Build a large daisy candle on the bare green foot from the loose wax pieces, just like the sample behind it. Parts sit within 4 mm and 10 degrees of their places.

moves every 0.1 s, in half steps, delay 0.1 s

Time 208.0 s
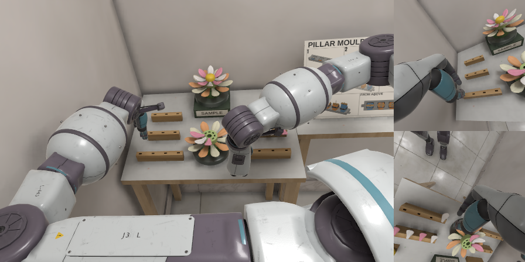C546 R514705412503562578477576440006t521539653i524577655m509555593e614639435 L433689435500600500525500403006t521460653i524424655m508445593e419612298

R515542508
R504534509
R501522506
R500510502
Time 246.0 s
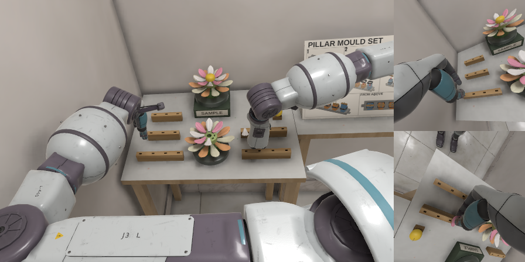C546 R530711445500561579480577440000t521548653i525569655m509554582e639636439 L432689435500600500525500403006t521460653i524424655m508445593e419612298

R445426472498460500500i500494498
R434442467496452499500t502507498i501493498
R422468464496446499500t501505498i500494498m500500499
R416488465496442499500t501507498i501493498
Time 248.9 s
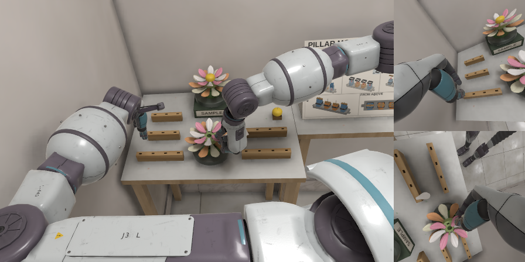C546 R498704430449566554530573439000t522547653i525568655m509555581e621631438 L432689435500600500525500403006t521460653i524424655m508445593e419612298

hold
hold
hold
hold
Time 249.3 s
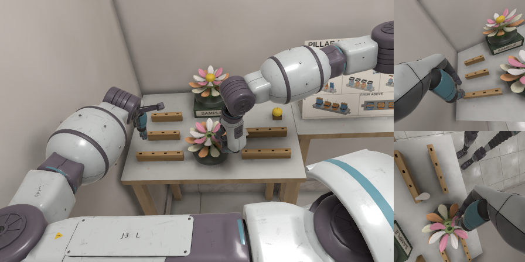C546 R497704430450569552532571437000t522547653i525568655m509555581e620631438 L432689435500600500525500403006t521460653i524424655m508445593e419612298

hold
hold
R500502502497502497500
R500502502495502495500
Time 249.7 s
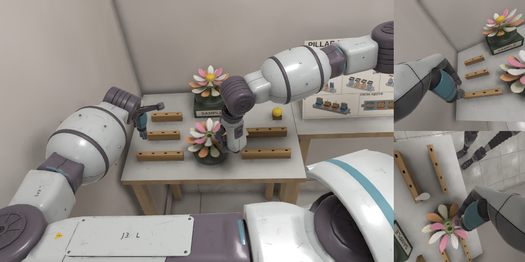C546 R498704430450569552532571437000t522547653i525568655m509555581e620631438 L432689435500600500525500403006t521460653i524424655m508445593e419612298

R498502501493500494500
R498502500493500494500
R500502500493500494500
R500502500495500495500
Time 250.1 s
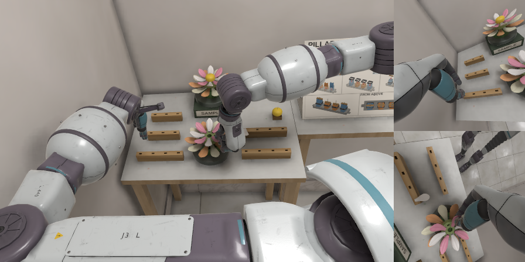C546 R497705430453573549535566434000t522547653i525568655m509555581e618632438 L432689435500600500525500403006t521460653i524424655m508445593e419612298

R496502499499506498500
R491500494500514500500
R486500490501526502500
R481500487501538502500e469498492
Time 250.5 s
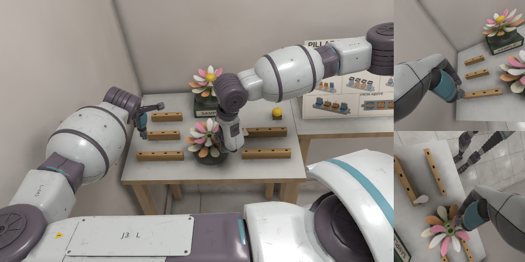C546 R497705430457575550533564431000t522547653i525569655m509555581e616632437 L432689435500600500525500403006t521460653i524424655m508445593e419612298

R475502486504546501500
R470500487504550501500t501505499i500494499
R470502489504550501500i500495499
R471500493504550501500
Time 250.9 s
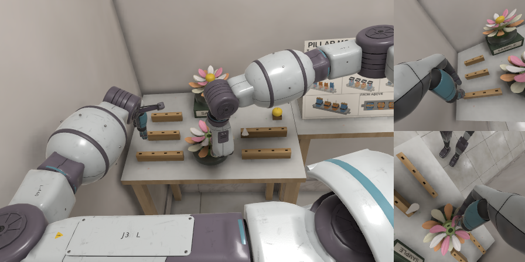C546 R493705427475574563508566425000t522548653i525569655m509555581e607632435 L432689435500600500525500403006t521460653i524424655m508445593e419611298

R470500495504548501500i501495498e456532479
R474502498504542501500e460540478 L500500500
R482502500504530501500e471524483
R487498501504520501500t501505499
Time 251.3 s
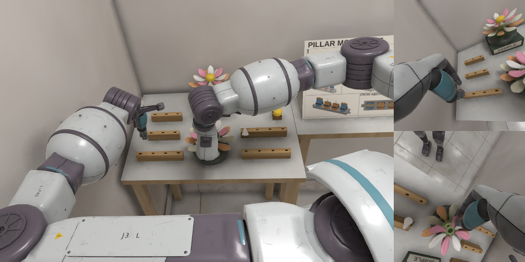C546 R487706426498572569482568429000t522547653i525568655m509555581e597638430 L432690434500600500525500403006t521460653i524424655m508445593e419612298

Rt500502500i500498500
Rt500499500i500501500
hold
Rt500499500i500501500
